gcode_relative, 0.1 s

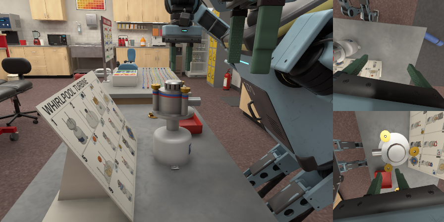R 378 62 290, 0 0 -100, 96 28 0, 37. L 294 418 348, 0 0 -100, 0 100 0, 110. Base. Camera 398 741 375, 3 -95 -32, -100 -4 1

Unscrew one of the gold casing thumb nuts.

T1 G91 G1 X-0.2 Y-0.1 Z-10.9 A0.0 B0.0 C-0.5 S36.6
